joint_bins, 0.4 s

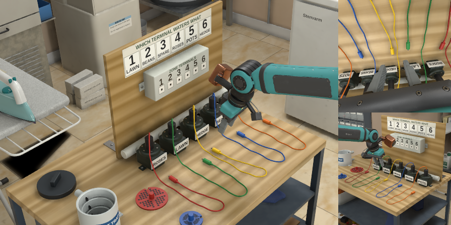R joints 6 -14 119 0 55 -2, 580 -58 139, 34 -4 -94, 7 100 -1, 40. Camera -120 1182 1144, 50 -67 -55, -82 -57 -5

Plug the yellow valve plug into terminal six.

128 121 162 116 51 149 58
